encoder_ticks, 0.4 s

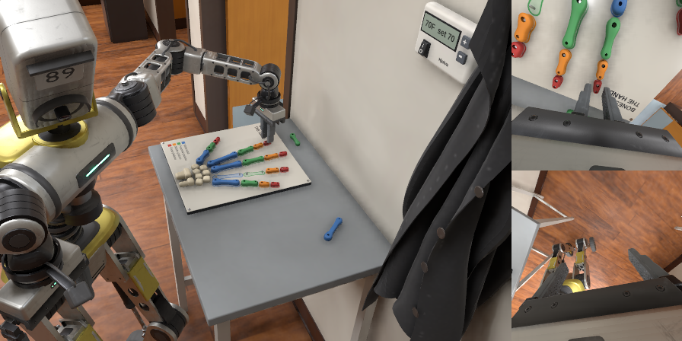R joints 6 112 27 128 -52 100 -135, 264 -305 295, 0 0 -100, 0 -100 0, 110. L joints 103 107 -111 93 -94 81 -138, 254 596 42, 0 0 -100, -83 56 0, 21. Torso joints 416. Base. Camera 668 -577 910, -28 73 -63, 93 37 1
2114,3325,2355,3500,1458,3185,517,110,3214,3270,784,3107,978,2971,483,21,416,0,0,2048

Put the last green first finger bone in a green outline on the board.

2116,3332,2360,3492,1466,3189,514,110,3213,3272,835,3103,986,2999,697,21,411,0,0,2048
